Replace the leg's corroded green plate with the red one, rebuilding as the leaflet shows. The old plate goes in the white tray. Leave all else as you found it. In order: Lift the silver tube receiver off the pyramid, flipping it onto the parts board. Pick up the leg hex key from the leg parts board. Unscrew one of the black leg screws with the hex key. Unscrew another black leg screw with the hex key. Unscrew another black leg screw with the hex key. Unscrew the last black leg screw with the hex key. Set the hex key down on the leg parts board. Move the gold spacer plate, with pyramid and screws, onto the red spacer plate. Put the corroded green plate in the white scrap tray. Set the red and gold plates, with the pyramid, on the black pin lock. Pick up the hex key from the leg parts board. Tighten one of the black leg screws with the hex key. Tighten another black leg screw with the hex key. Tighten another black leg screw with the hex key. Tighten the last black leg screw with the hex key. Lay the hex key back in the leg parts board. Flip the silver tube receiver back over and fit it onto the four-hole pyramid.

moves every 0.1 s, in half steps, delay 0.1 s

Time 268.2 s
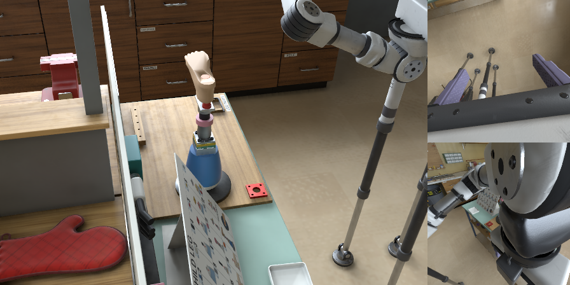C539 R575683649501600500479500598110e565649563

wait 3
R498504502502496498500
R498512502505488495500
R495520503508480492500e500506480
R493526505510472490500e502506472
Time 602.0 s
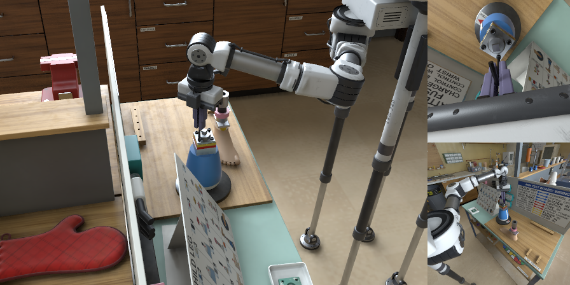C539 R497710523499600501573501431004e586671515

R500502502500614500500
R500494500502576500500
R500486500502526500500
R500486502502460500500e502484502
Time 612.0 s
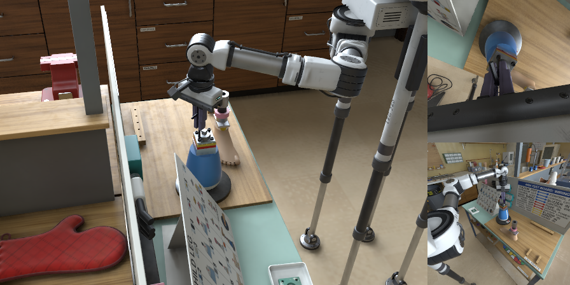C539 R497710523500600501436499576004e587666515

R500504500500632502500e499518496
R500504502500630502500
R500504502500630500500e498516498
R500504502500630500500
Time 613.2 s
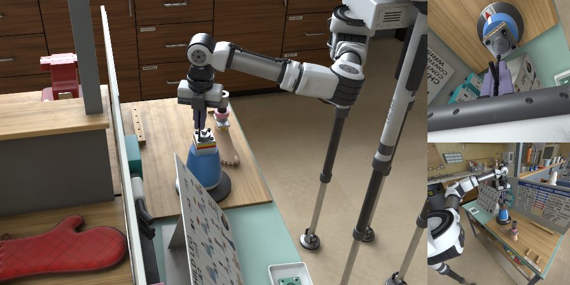C539 R497710523500600501587501451004e586671515

R500504502500630500500e496514499
R500504502500630502500
R500502502500622500500e498510500
R500494500502580500500
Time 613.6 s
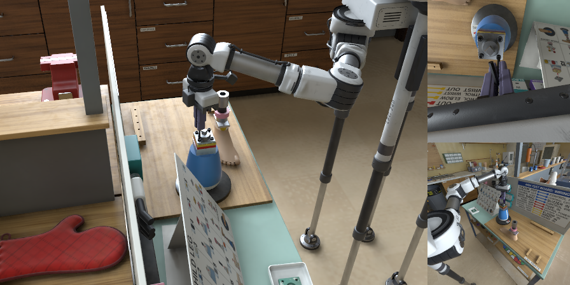C539 R497710523499600501530501405004e585673514

R500486502502528500500e500484502
R500484502502458500500e505458505
R500492500500406500500e507456506
R500498498500378498500e509472504
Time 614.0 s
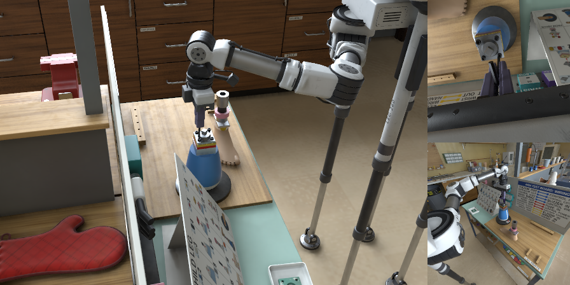C539 R497708524499600502544502410004e586668515

R500502498500374498500
R500500500500374498500e505482503
R500500500500374500500
R500498500500374500500e505474505
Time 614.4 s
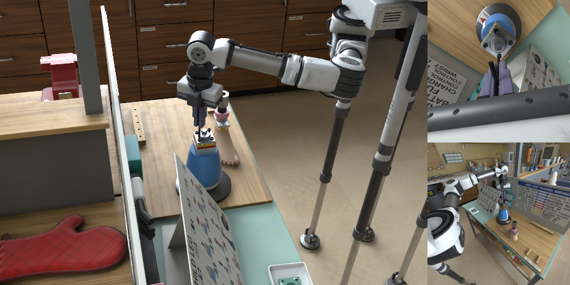C539 R497708524499600501597501476004e587664516

R500500500500374498500
R500498500500372498500
R500500500500372498500
R500500500500374500500e505484503
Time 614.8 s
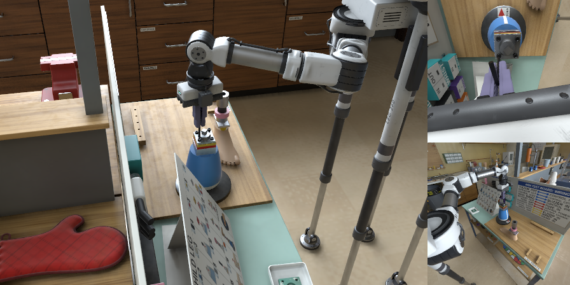C539 R497708524500600501580499559004e587661517

R500500500502374500500
R500500498502372500500e505474507
R500500500502372498500
R500498500500374498500
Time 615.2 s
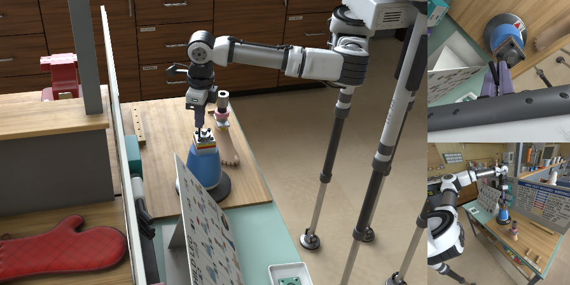C539 R497708523499600502506498600004e588657518

R500498502500374498500e500494502
R500500500500374498500
R500502500502372500500
R500500498500372500500
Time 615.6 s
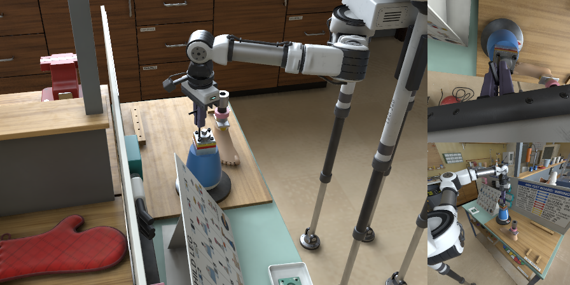C539 R497708524500600502427499569004e588655518

R500500500500374498500e500508498
R500498500502374498500
R500502500502374500500e501510496
R500500498500372500500e500504498
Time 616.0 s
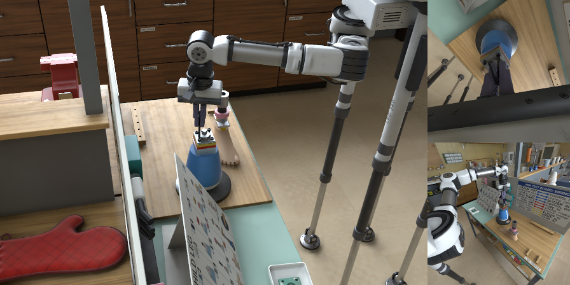C539 R497708523499600502401500488004e588656518

R500504500500380498500
R500506500500414498500
R500506500500452500500
R500508500
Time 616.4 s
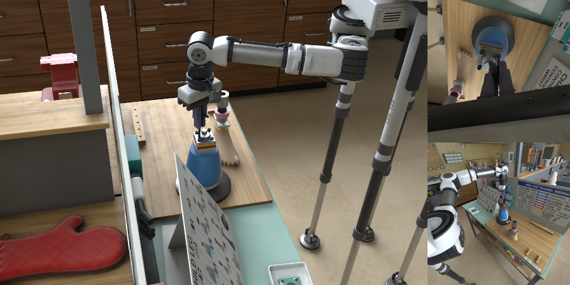C539 R497709523500600501427501432004e588656518

R500510500
R500510500500500500500
hold
hold
R500504500500548500500e500504498
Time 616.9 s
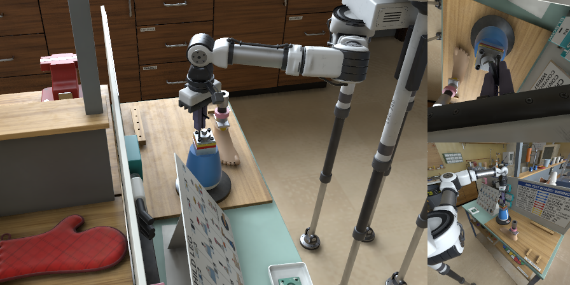C539 R497710523499600501427500431004e588656518

R500504500500598500500
R500504500500628500500e497524493
R500504500500630500500
R500504502500630502500e497524493
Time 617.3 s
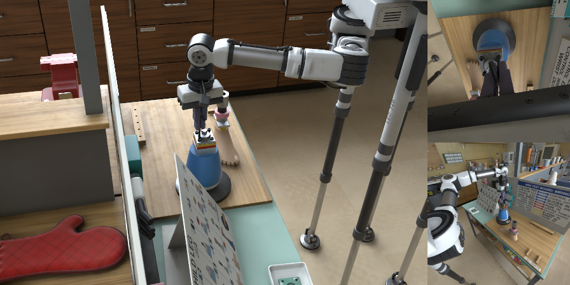C539 R497710523500600502400500499004e588660517

R500504502500630502500
R500504502500630500500e497522495
R500504500500630500500
R500504500500630500500e497522495
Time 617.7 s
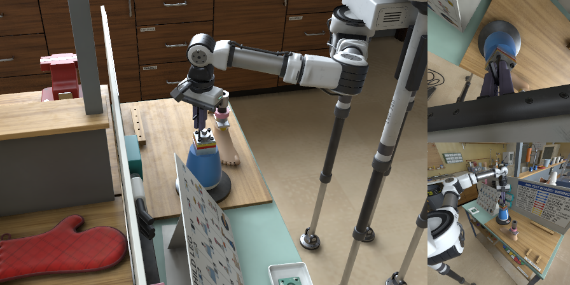C539 R497710523500600501428499569004e587665516

R500504500500630502500
R500504502500630502500e495516497
R500504502500630500500
R500504502500632500500e494514499
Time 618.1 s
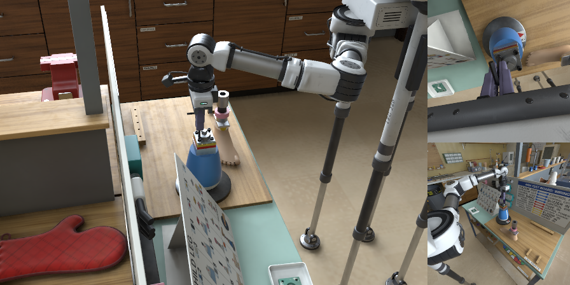C539 R497710523499600501518499598004e586668515

R500504500500632500500
R500504500500630502500e497518497
R500504500500630502500
R500504502500630502500e500512498
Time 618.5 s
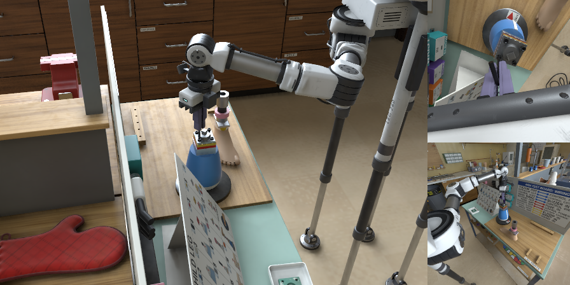C539 R497710523499600501588500548004e586672515

R500504502500630500500e504492501
R500504502500630500500e502482502
R500504500500630500500
R500504500500630502500e500510498
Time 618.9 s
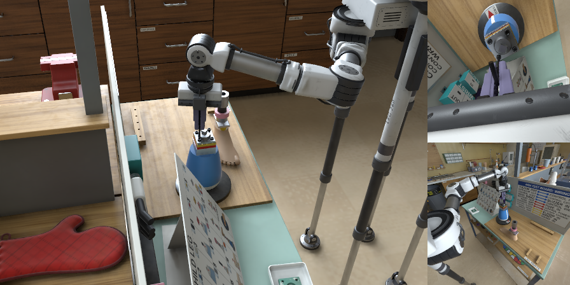C539 R497710523500600501593501462004e586670515

R500504500500630502500
R500504502500632502500e500512498
R500502502500624500500
R500494502500582500500
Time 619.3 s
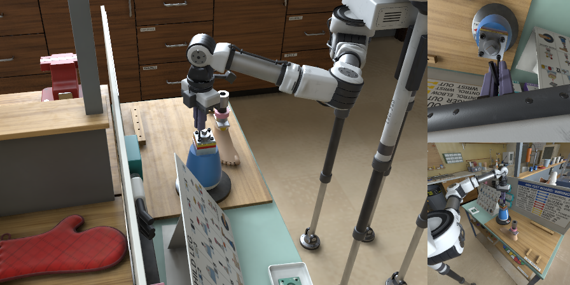C539 R497710523499600501530501405004e585673514

R500486500502526500500
R500484500502460500500e500486502
R500492500500410500500e502482502
R500500500500384498500e502482502
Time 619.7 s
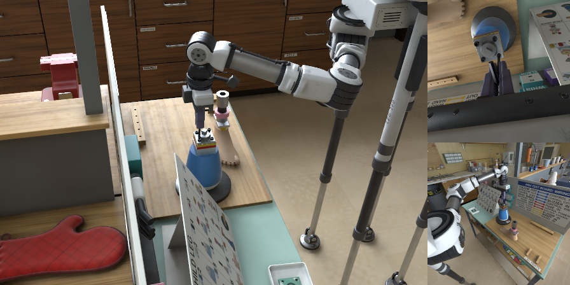C539 R497708523499600501544502410004e585671515

R500500500500380498500
R500500500500378498500e506488501
R500500500500378500500
R500500500500378500500e508482502
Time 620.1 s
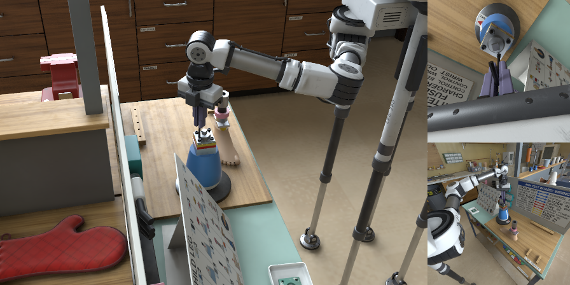C539 R497708523500600501596501472004e586669515

R500500500500378500500
R500500500500378498500e501478504
R500500500502378498500
R500498500502378498500e503478505
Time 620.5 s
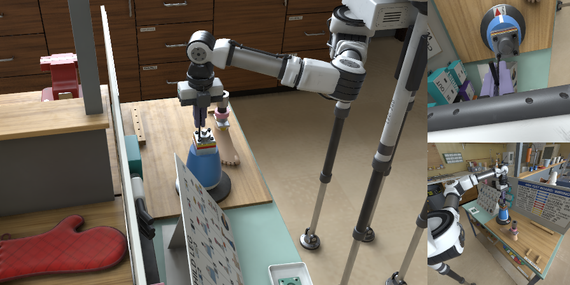C539 R497708524500600501585500553004e586665516

R500500498500378500500
R500498500500378500500e505476505
R500500500500380498500
R500500500502378498500
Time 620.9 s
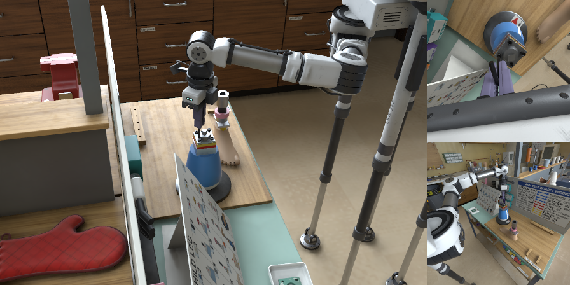C539 R497708523499600501527499596004e587661516

R500500500502378500500
R500500498500378500500
R500500500500378498500e503478507
R500502502500378498500
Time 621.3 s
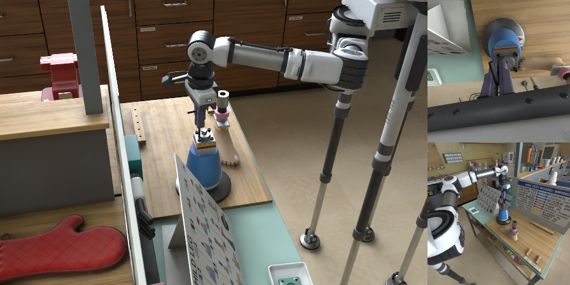C539 R497708523499600501447499584004e588659517

R500502500502384500500e500472508
R500504500502418500500
R500506498500456500500
R500510500500484500500
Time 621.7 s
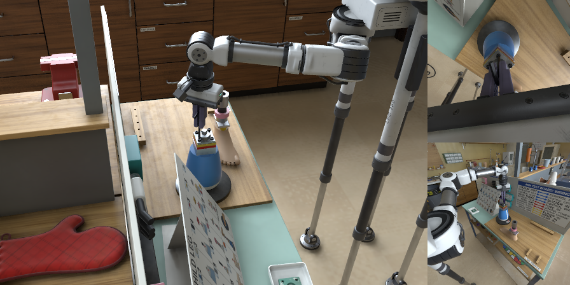C539 R497709523499600502405499532004e588655518

R500512500500494500500
hold
R500504500
hold
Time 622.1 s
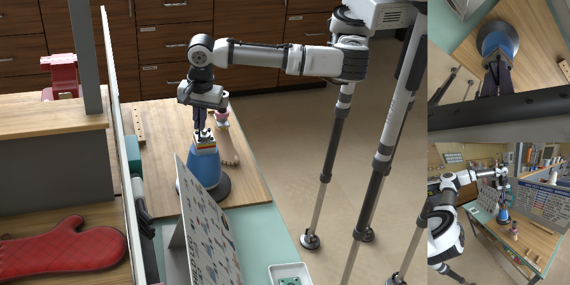C539 R497710523499600501404499528004e588656518

hold
R500504500500546500500
R500504500500592500500e497520493
R500504502500620500500
R500504502500622500500e499522494
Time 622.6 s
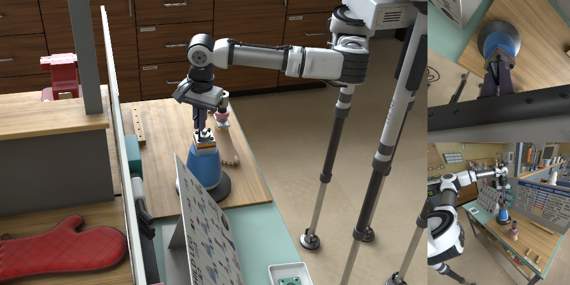C539 R497710523499600502422498562004e588659517

R500504502500622502500
R500504500500622502500e495520495
R500504500500622500500
R500504502500622500500
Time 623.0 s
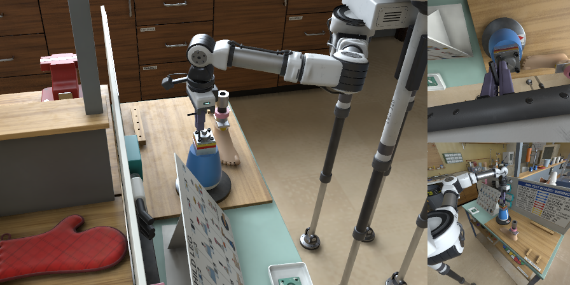C539 R497710523499600502503498600004e587663516

R500504502500622500500e497522495
R500504502500622502500
R500504500500622502500e497514497
R500504500500622500500
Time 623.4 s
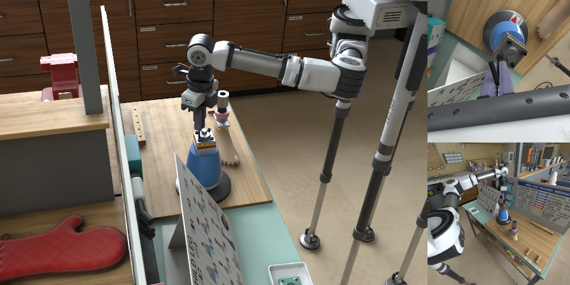C539 R497710523499600501569500573004e587667515

R500504500500622500500e498516498
R500504500500622502500
R500504500500622502500e497516497
R500504502500622500500
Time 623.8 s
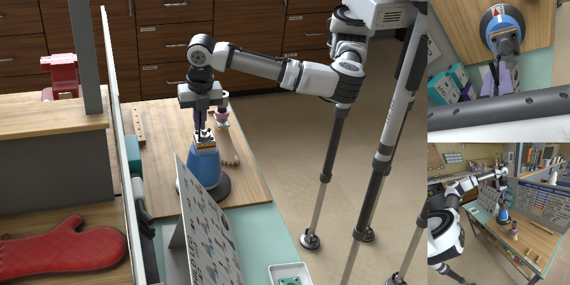C539 R497710523499600501599501488004e586670515

R500504502500622500500e496512499
R500504500500614502500
R500504500500576502500
R500504500500534500500
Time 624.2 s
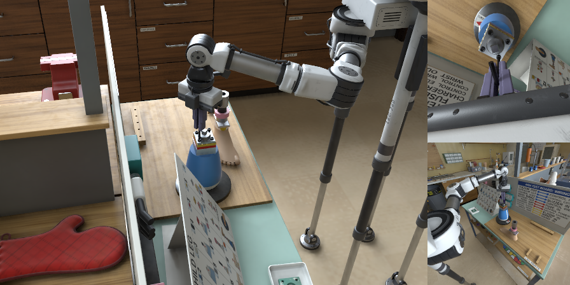C539 R497710523499600501569501428004e586673514

hold
hold
R500494502e500486502
R500486502502494500500e503466505
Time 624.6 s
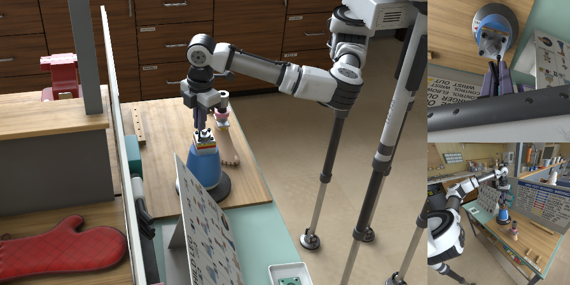C539 R497710523500600501564501423004e586672514

R500484500502456500500e507458506
R500492500500416500500e505468505
R500498498500392498500e503476505
R500500500500386498500
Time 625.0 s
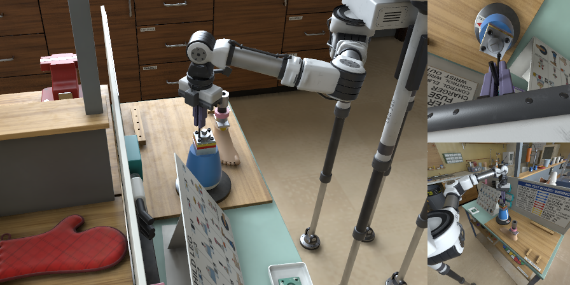C539 R497708524500600501592501461004e586665516

R500500498500386500500e503482503
R500500500500386500500
R500498500500386500500e505478505
R500500500502386498500
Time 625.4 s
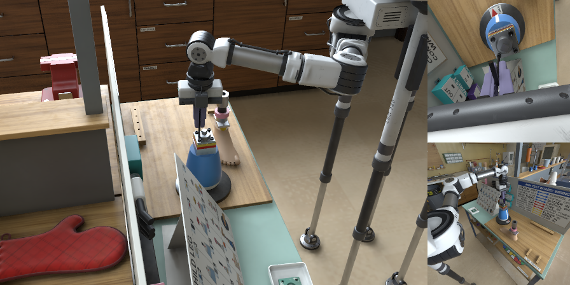C539 R497708524499600501593500538004e587662516

R500500500502386498500
R500500500502386498500
R500500500500386500500
R500500500500386500500e503476507
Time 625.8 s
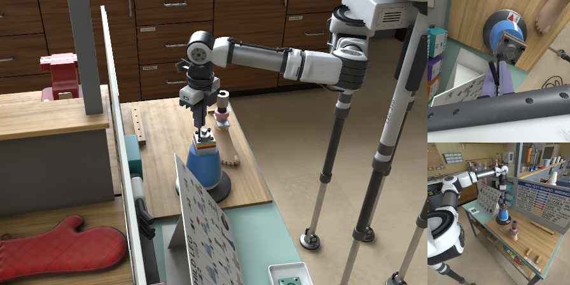C539 R497708523499600502538499592004e587660517

R500500500500386498500
R500498500500384498500e498472510
R500502500500384498500
R500504500500392500500
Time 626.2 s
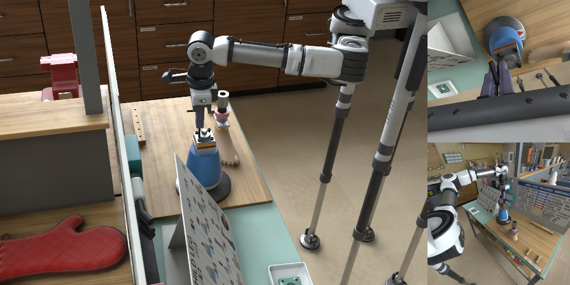C539 R497708523500600501470499595004e588655518

R500506500502422500500
R500506500502456500500
R500508500
R500510500500496500500
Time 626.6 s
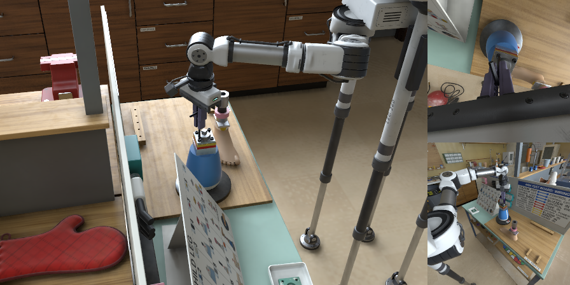C539 R497710523500600502430498571004e588655518

R500508500
hold
R500504500500500500500
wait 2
R500504500500524500500
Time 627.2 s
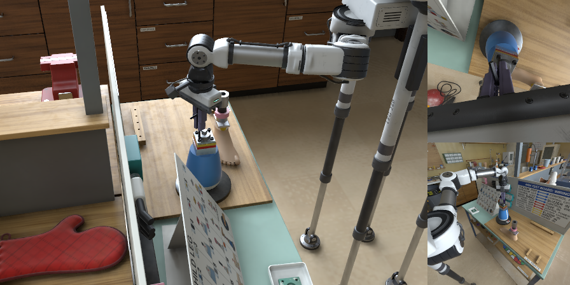C539 R497711523499600502429498571004e588655518

R500504502500550500500
R500504502500564500500
R500504502500566500500e499514496
R500504500500566500500
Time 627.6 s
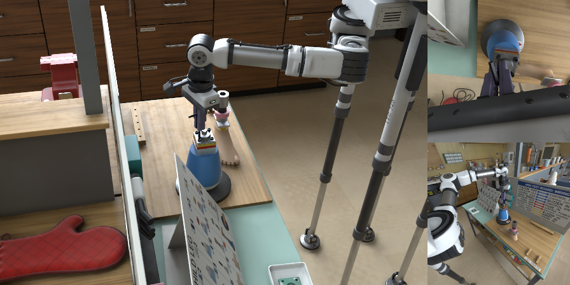C539 R497711523499600501455499589004e588658517

R500504500500566500500
R500504500500564500500e501512496
R500504500500564500500
R500504500500566500500
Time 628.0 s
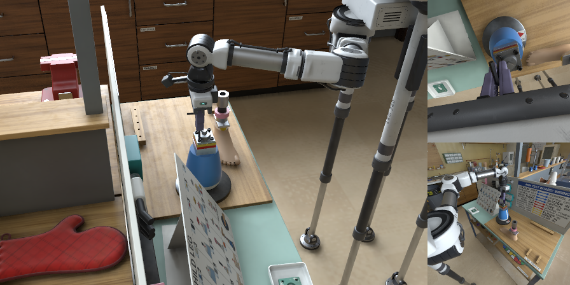C539 R497711523499600501503499600004e588660517

R500504500500566500500
R500504500500566500500e498510498
R500504500500566500500
R500504500500566500500
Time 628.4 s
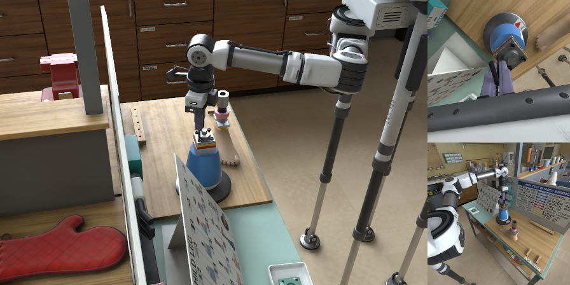C539 R497711523499600501541499591004e587662516

R500504500500566500500
R500504500500566500500e498510498
R500504502500564500500
R500504502500550500500
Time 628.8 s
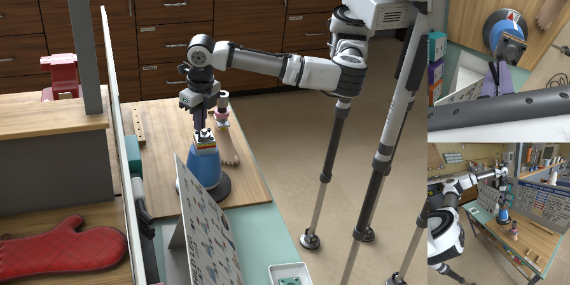C539 R497711523500600502575499566005e587665516

R500500500500482500500
hold
hold
hold
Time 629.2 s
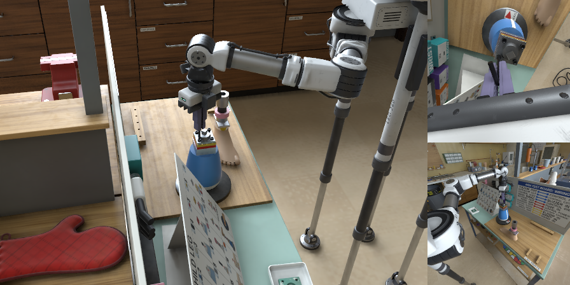C539 R497710523499600502573499568005e587665515

hold
R500480500e501484504
R500460500500492500500e498474508
R500460500500452500500e498468510
R500478500500408498500e500472508
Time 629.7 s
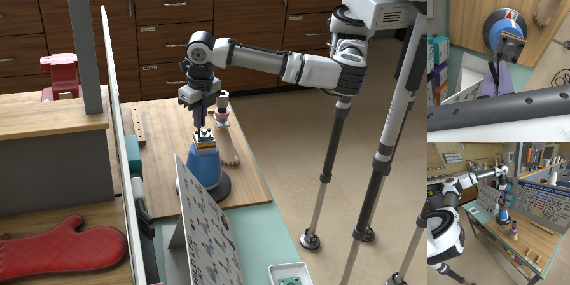C539 R497705523499600502565499576005e587661517

R501492504500380498500e505474507
R504498509500376498500e509474506
R511500517500376500500e515472505
R516500522502376500500e519468506
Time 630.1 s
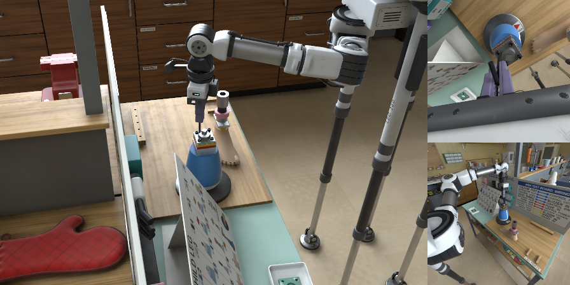C539 R498704525500600501498499600005e588656518

R518500529502374498500e520478504
R520500531502374498500e516492499
R518500531500374498500e512512492
R517500526500374498500e513506495
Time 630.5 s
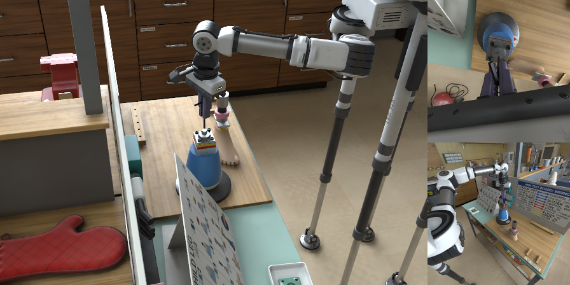C539 R502704530499600501423499564005e592653518

R514500519502374498500e508512493
R509500514502374498500
R505510507502376498500e503512495
R502520502500376498500e501508496
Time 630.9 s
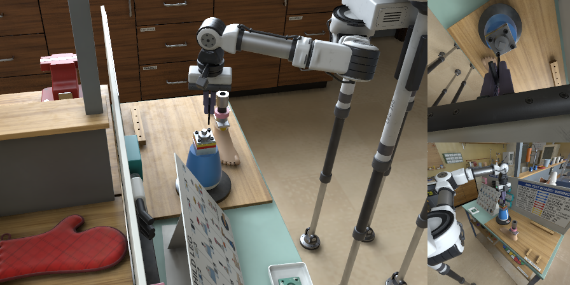C539 R504704534500600502402500482005e593654517

R500522500500374500500e504500499
R500514500500382500500e505478507
R500506500500422500500e503482507
hold
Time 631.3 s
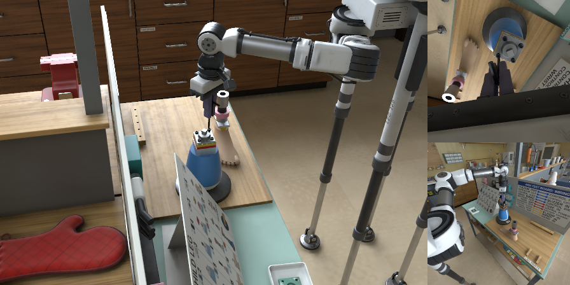C539 R504708534499600502449501414004e594653518

R500500500500494500500
R500500500
hold
R500504500
R500510500
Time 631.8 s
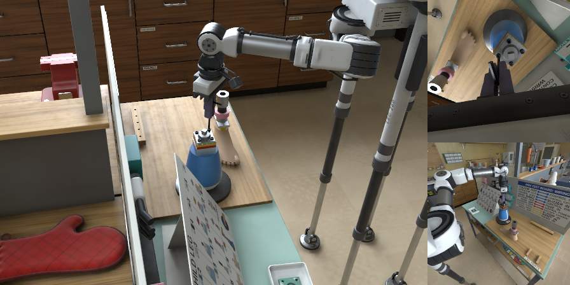C539 R504708534499600502451501413004e594653518

R500512500
hold
hold
R500508500500548500500
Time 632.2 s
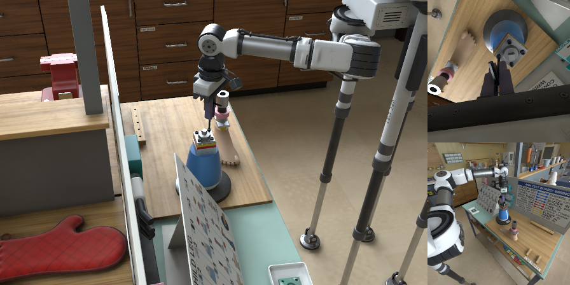C539 R504709534499600501451501413004e594653518

R500508500500598500500e498530489
R500508502500626500500e499536487
R500502502500628500500e494532490
R500502502500628502500
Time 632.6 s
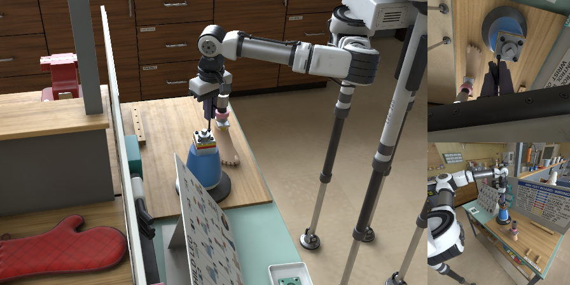C539 R504709534500600501405500469004e593659516

R500502502500630500500e498532491
R500502502500630500500
R500504502500628500500e493528494
R500504502502628500500
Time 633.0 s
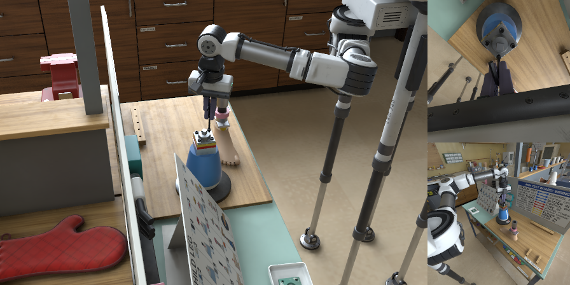C539 R504709534500600501416499554004e592665514

R500504502502628500500e495528495
R500504502500628500500
R500504502500628502500e497518497
R500504502500628502500e504492501
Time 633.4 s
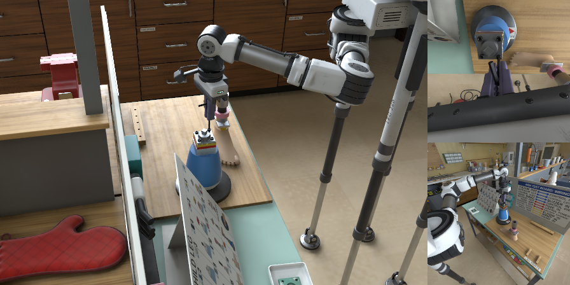C539 R504709534500600501488499599004e591670513

R500504502502628500500e504490501
R500504502500628500500
R500504502500628500500e497518497
R500504502500628502500e502496500
